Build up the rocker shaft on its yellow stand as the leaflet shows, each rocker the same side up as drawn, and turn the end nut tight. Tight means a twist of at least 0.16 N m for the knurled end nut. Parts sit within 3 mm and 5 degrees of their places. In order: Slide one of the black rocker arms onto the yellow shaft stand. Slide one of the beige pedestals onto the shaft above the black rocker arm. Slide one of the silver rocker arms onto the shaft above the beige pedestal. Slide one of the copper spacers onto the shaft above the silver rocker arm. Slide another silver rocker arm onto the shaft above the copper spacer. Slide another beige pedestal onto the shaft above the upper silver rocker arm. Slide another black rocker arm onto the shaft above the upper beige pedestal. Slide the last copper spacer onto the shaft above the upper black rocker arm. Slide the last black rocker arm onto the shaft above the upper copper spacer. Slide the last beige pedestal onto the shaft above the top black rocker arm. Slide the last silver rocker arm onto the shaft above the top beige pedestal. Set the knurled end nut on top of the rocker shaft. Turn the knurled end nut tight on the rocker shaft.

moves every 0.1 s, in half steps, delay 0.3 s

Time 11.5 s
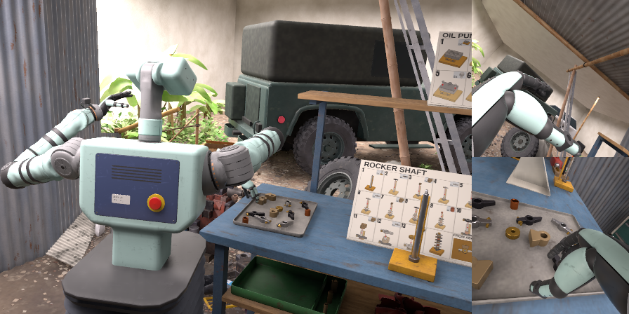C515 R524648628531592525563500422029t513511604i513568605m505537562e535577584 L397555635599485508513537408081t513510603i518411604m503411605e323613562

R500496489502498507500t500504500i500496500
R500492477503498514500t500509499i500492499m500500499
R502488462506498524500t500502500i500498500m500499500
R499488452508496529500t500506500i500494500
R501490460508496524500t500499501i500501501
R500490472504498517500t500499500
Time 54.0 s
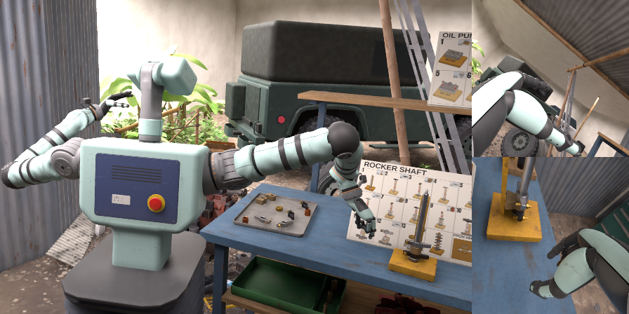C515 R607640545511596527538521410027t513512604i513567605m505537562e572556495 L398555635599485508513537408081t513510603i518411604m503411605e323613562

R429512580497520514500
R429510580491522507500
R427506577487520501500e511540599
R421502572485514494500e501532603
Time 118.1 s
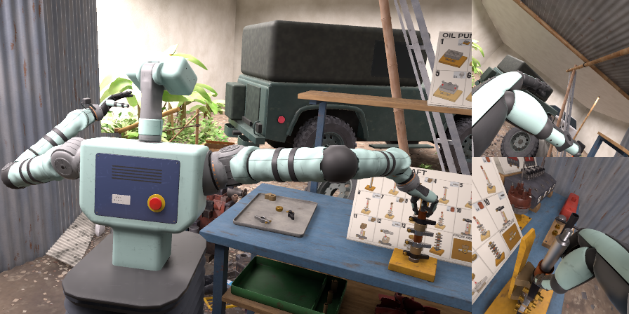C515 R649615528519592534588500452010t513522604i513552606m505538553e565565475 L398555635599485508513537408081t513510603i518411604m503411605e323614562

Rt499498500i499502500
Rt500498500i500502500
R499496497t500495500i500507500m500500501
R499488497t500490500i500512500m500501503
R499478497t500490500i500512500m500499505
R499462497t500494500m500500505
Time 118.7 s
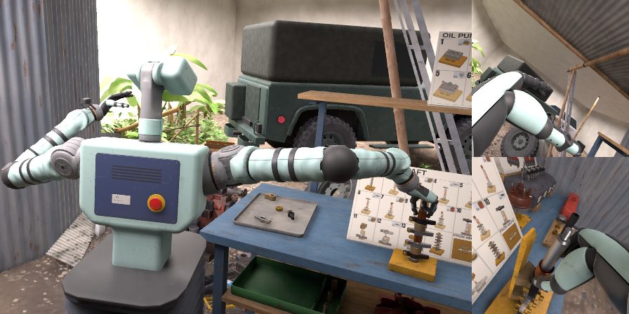C515 R649616528519592534588500452014t512520604i513555606m505538553e565566475 L398555635599485508513537408081t513510603i518411604m503411605e323614562

R498448499m500500505
R498436499m500499504e497488501
R496428500m500499504e497488501
R489428506e497486503
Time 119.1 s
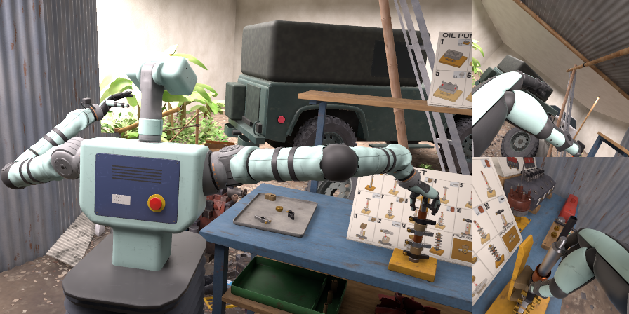C515 R649611528519592534588500452029t512511604i513567606m505538557e564564475 L398555635599485508513537408081t513510603i518411604m503411605e323614562

R476434517497502501500
R453454538497504503500
R432480555496508505500
R420502561495510507500e505484519
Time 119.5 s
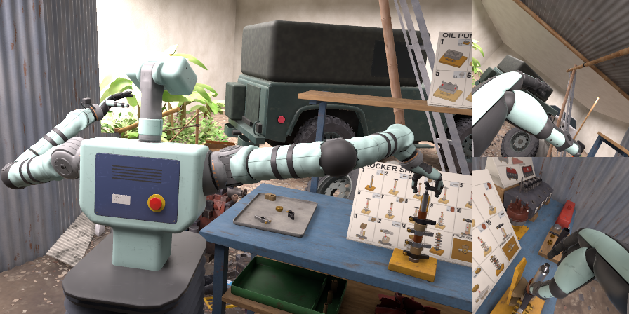C515 R648597529519592535588501452030t512510604i513568606m505537562e564561475 L398555635599485508513537408081t513510603i518411604m503411605e323614562

R419520561495512507500e510490523
R425536557496512505500e513494527
R432552555499510504500
R439564552504506501500
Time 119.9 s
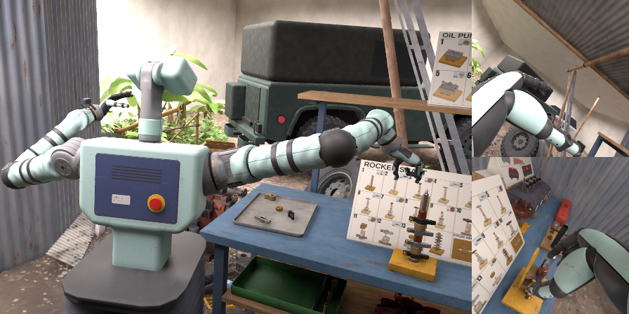C515 R634592540517594531585502447030t512510604i513568606m505537562e564556478 L398555635599485508513537408081t513510603i518411604m503411605e323614562

R444570549506504500500
R447572548508500501500
R450572547507496503500
R448570546506494507500
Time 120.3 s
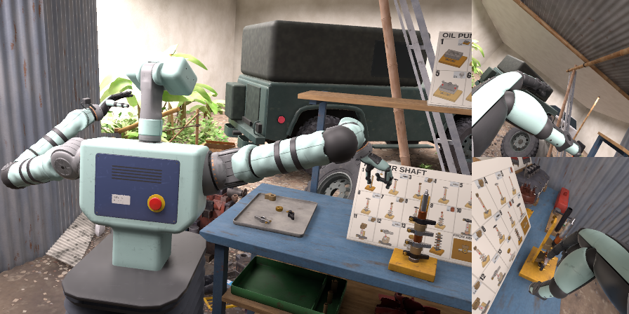C515 R619603553518594529580502441030t512510604i513568606m505537562e567556484 L398555635599485508513537408081t513510603i518411604m503411605e323613562

R445568547505494510500
R443562549501492513500
R437556551499492515500
R434548554496494516500
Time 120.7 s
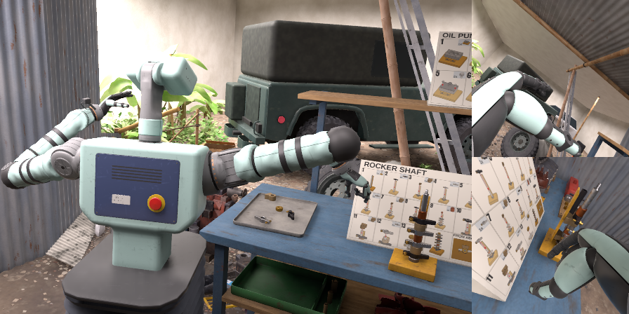C515 R608620564516593534581507442030t512510604i513568606m505537562e571557492 L398555635599485508513537408081t513510603i518411604m503411605e323613562

R431542557494494515500
R428534560495494513500
R426526564495498509500
R428518569494502500500e497516602
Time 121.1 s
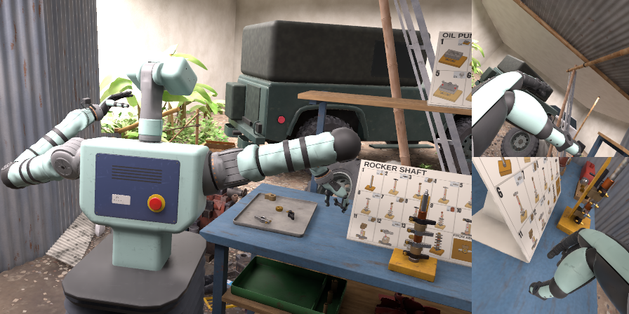C515 R594633576505594533583515446030t512510604i513568606m505537562e576561506 L398555635599485508513537408081t513510603i518411604m503411605e323613562

R431512574497504490500e486516615
R435510580502508477500e478524618
R439514579505510470500e462530625
R445520569506508474500
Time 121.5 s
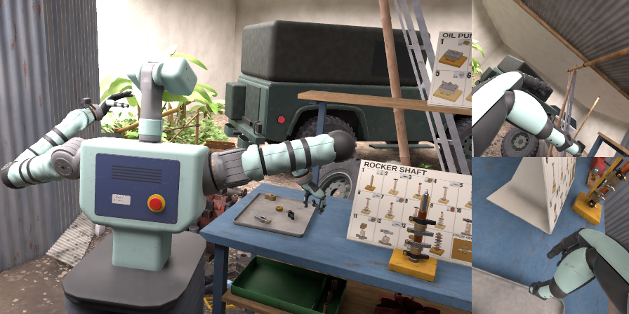C515 R577641591499596528583517446030t512510604i513568606m505537562e577566526 L398555635599485508513537408081t513510603i518411604m503411605e323613562

R453522555506506483500
R467518535504504491500e464512561
R481512516501500496500e476500536
R492504505
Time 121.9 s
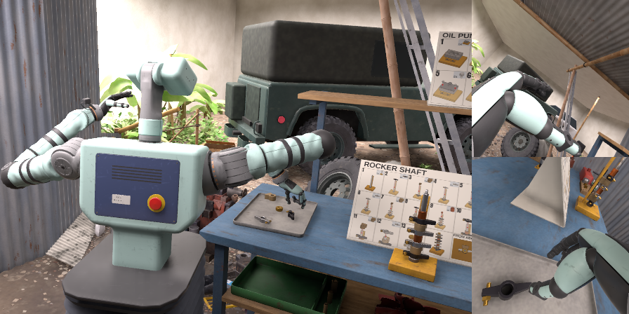C515 R563645610520593530581502441030t512510604i513568606m505537562e567573556 L398555635599485508513537408081t513510603i518411604m503411605e323613562

hold
hold
hold
hold
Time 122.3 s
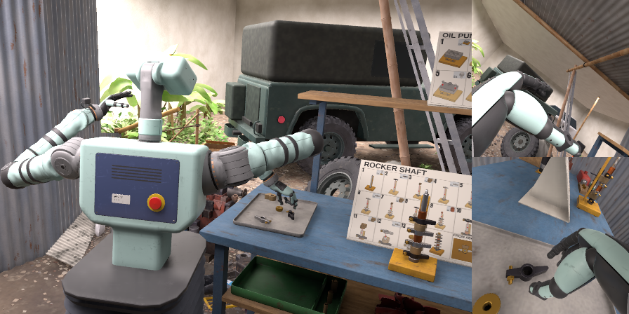C515 R559648614523592531580500440030t512510604i513568606m505537562e564573561 L398555635599485508513537408081t513510603i518411604m503411605e323613561

hold
R503496499
hold
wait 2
R509506504t500505500i500495500
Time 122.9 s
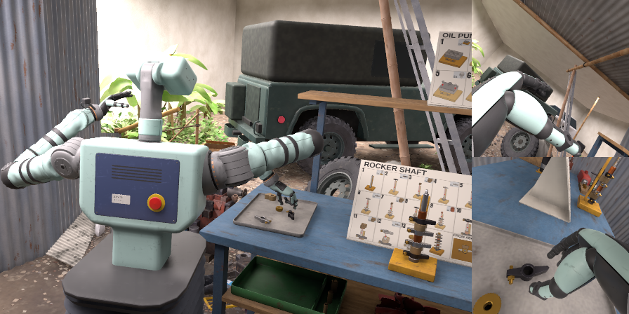C515 R560648614523592531580500440030t512510604i513568606m505537562e564573560 L398555635599485508513537408081t513510603i518411604m503411605e323613562

R516516508
R517530511t500505500i500495500
R517540511t500504500i500493500
R510534506t500504500i500493500
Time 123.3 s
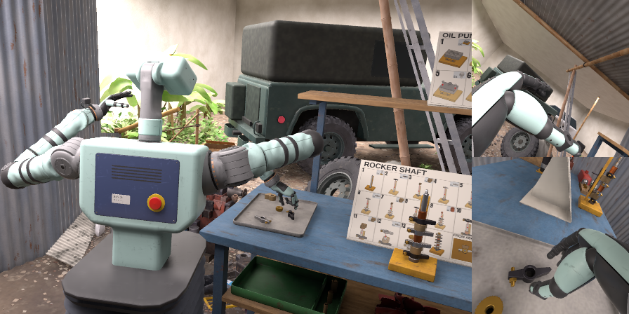C515 R561649615523592531580500440027t512512605i513566606m505537562e564573560 L398555635599485508513537408081t513510603i518411604m503411605e323613562

R503524499t500504500i500493499
R501510496t500504500i500492499
R499500497t500504500i500493500
Rt500505500i500499500
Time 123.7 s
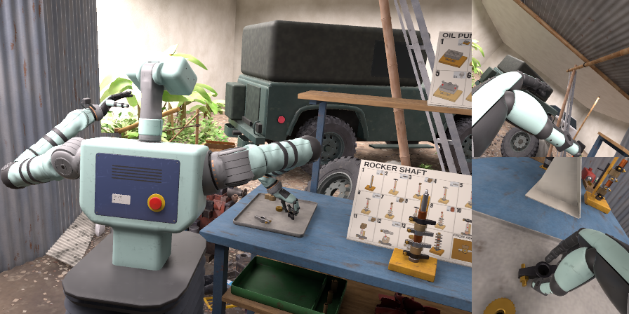C515 R564657617523592531580500440018t513517605i513558606m505537562e563578562 L398555635599485508513537408081t513510603i518411604m503411605e323613562

Rt500504499i500497499
R501498498t501509498i502492497m500500498
Rt501513496i502486495m500500497
hold
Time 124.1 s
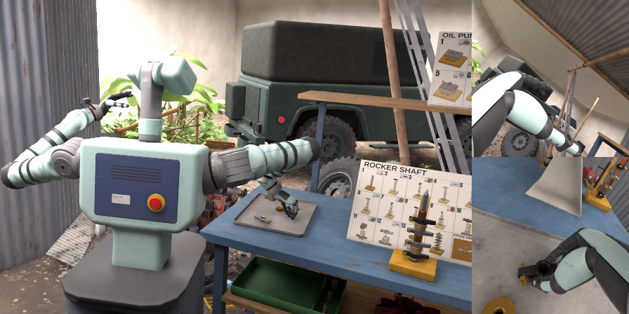C515 R564658617523592531580500440014t513520605i513555606m505537562e563580563 L398555635599485508513537408081t513510603i518411604m503411605e323613562

Rt501514497i502486496m500500497
hold
Rm500500497
hold
R501490498
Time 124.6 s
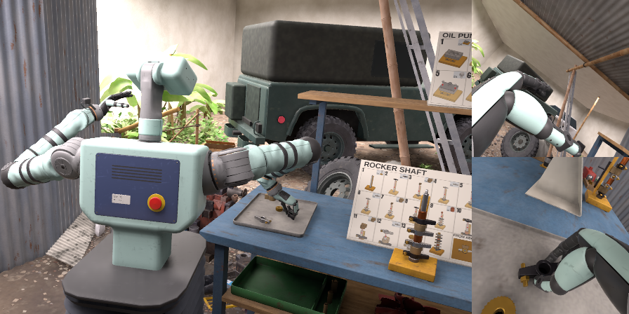C515 R564658617523592531580500440012t513520604i513553605m506537559e563580563 L398555635599485508513537408081t513510603i518411604m503411605e323613562

R501478498m500500498
R509462493500498504500
R520446486498496512500
R534440479492490527500m500500498
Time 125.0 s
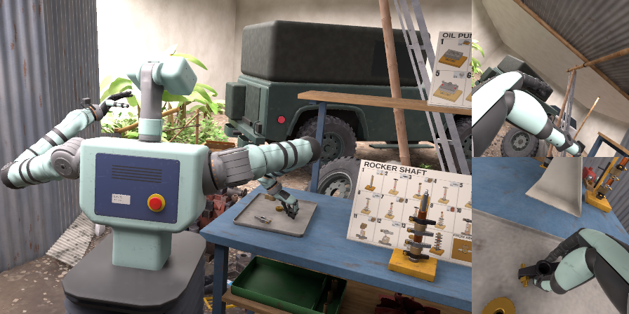C515 R564657617523592531580500440012t512521605i513553605m506537557e563579562 L398555635599485508513537408081t513510603i518411604m503411605e323613562

R549442474489482541500
R552450471490478548500
R548458465495476547500
R545466444502466533500
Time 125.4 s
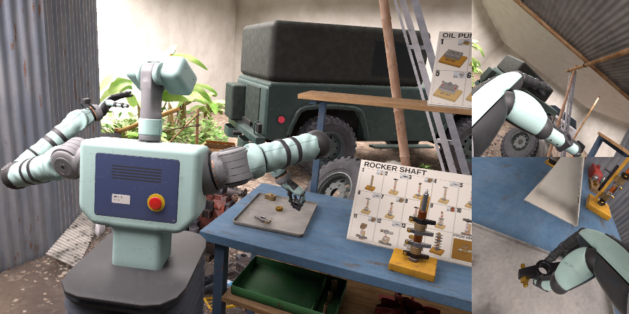C515 R569646614507596528583510445012t512521605i513553605m506537554e568572554 L397555635599485508513537408081t513510603i518411604m503411605e323613562

R545474423511458517500
R541482415518456498500
R536488417524456483500
R535490426526458478500
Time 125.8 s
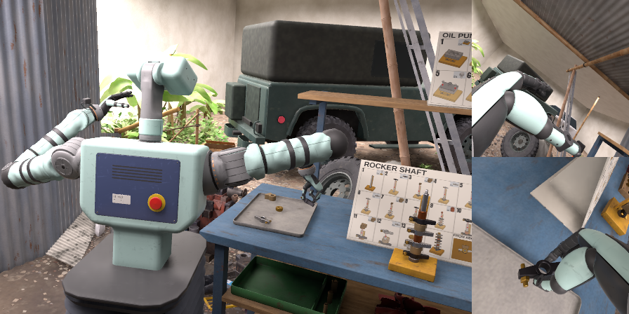C515 R579638604473593523587534465012t512521605i513553605m506537554e576567534 L398555635599485508513537408081t513510603i518411604m503411605e323614562

R537490433525458475500
R538488440525458475500
R541486445525458475500
R546484447524456477500e469488426
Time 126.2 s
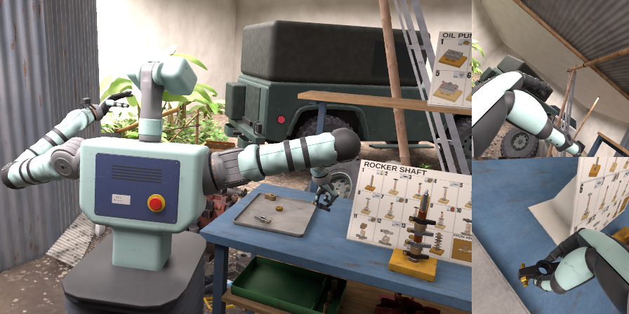C515 R588636587476592531597525502012t512521605i513553605m506537554e576561506 L398555635599485508513537408081t513510603i518411604m503411605e323614562

R551482451523456479500
R560478457521456480500
R568470462521456480500
R576460469519456484500e495444558
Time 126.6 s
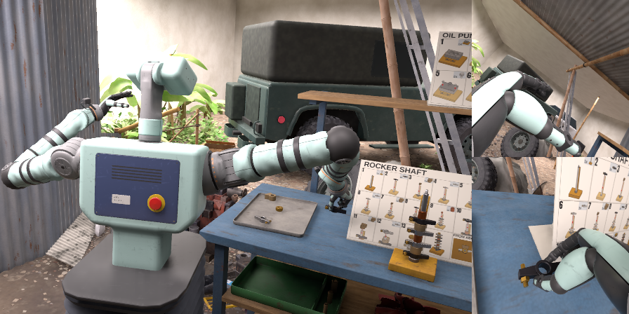C515 R597633575481589540593503537012t512521605i513553605m506537554e569557488 L398555635599485508513537408081t513510603i518411604m503411605e323614562

R578456475514454486500e510472564
R577452478509456493500
R581442480505464498500t503514496m500501499
R581436480499474502500
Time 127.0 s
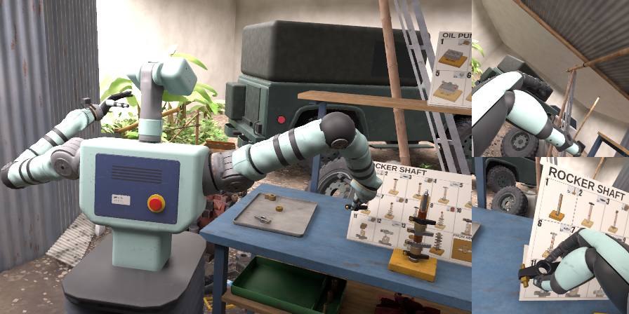C515 R613626567478586546574484566012t512521605i513553605m506537554e566548490 L398555635599485508513537408081t513510603i518411604m503411605e323614562

R576430480494486504500
R565424471489504506500
R554420461484520509500
R538424446484536509500
